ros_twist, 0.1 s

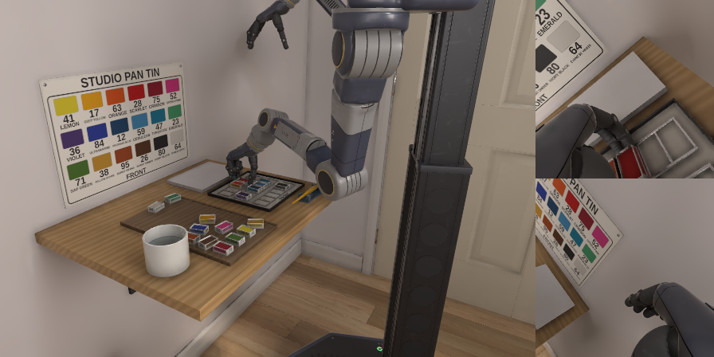R 364 -382 410, 0 0 -100, 100 0 0, 96, tips 15 -12 123, 21 106 124, 4 106 125, -13 107 122, -28 104 102. L 405 -171 23, 3 -2 -100, -93 38 -3, 34, tips 15 -21 124, 24 -70 125, 6 -70 125, -10 -43 56, -22 -42 51. Base. Camera 117 965 495, 17 -91 -37, -98 -18 0

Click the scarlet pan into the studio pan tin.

right_twist: {linear: {x: -0.004, y: -0.002, z: 0.001}, angular: {x: 0.00, y: 0.00, z: 0.00}}
right_gripper: {position: 0.096}
right_thumb: {thumb_x: 0.000, thumb_y: 0.000, thumb_z: 0.000}
right_index: {index_x: 0.000, index_y: 0.000, index_z: 0.000}
right_middle: {middle_x: 0.000, middle_y: 0.000, middle_z: 0.000}
right_ring: {ring_x: 0.000, ring_y: 0.000, ring_z: 0.000}
right_little: {little_x: 0.000, little_y: 0.000, little_z: 0.000}
left_twist: {linear: {x: 0.000, y: 0.000, z: 0.000}, angular: {x: 0.00, y: 0.00, z: 0.00}}
left_gripper: {position: 0.020}
left_thumb: {thumb_x: 0.000, thumb_y: 0.000, thumb_z: 0.000}
left_index: {index_x: 0.000, index_y: 0.000, index_z: 0.000}
left_middle: {middle_x: 0.000, middle_y: 0.000, middle_z: 0.000}
left_ring: {ring_x: 0.000, ring_y: 0.000, ring_z: 0.000}
left_little: {little_x: 0.000, little_y: 0.000, little_z: 0.000}
cmd_vel: {linear: {x: 0.000, y: 0.000}, angular: {z: 0.00}}
